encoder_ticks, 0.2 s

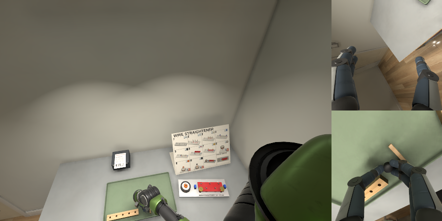R joints -13 -2 74 19 -35 151, 474 -108 822, 0 0 -100, -87 -50 0, 12, tips 0 -14 145, 12 14 146, -12 15 147. L joints 10 -25 138 0 -105 0, 401 278 1104, 73 12 -67, -66 -12 -74, 126, tips 0 75 145, 12 -74 147, -12 -74 147. Torso joints 821. Base. Camera 106 -43 1838, 67 -39 -63, -51 -86 0
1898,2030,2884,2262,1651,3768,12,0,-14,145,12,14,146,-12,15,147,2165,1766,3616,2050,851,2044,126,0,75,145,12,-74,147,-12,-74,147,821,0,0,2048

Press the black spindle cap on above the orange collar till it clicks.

1903,2009,2960,2246,1599,3787,0,0,-2,140,12,5,143,-12,5,143,2165,1766,3616,2050,851,2044,126,0,75,145,12,-74,147,-12,-74,147,821,0,0,2048
